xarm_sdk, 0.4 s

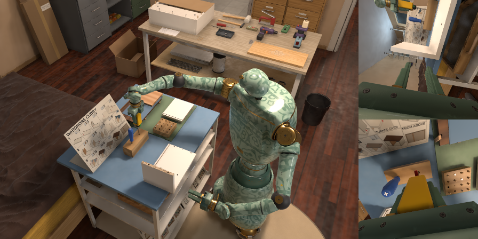R 609 -467 214, 0 -4 -100, -86 -51 1, 42. L 574 86 73, 49 -87 3, 5 -1 -100, 34. Base. Camera 1145 877 1562, -39 -61 -69, -85 53 0
right.set_servo_cartesian([608.7, -467.4, 213.7, 179.1, -1.9, -59.6])
right.set_gripper_position(323)
left.set_servo_cartesian([574.2, 85.8, 73.0, -88.2, 2.6, -150.6])
left.set_gripper_position(261)
base.move(0.0, 0.0, 0.0)

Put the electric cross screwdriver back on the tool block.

right.set_servo_cartesian([608.0, -467.6, 181.2, 179.1, -1.9, -59.6])
right.set_gripper_position(11)
left.set_servo_cartesian([574.0, 85.8, 73.1, -88.2, 2.6, -150.6])
base.move(-0.2, 0.0, 0.0)
